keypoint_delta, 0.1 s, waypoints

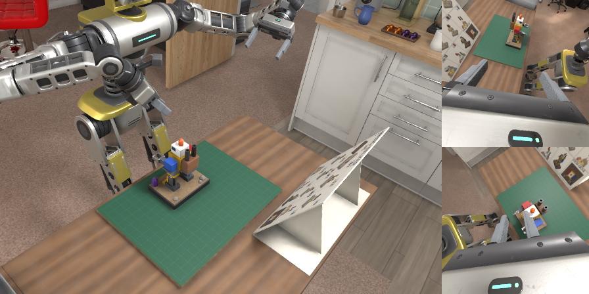R -102 571 830, 56 77 31, 49 0 -87, 31. L 196 524 1151, -46 59 -66, -82 0 57, 110. Base. Camera 1666, 6 64 76, 99 -10 0

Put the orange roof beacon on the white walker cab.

R487500507499500501499500501 L500500500 B500500500
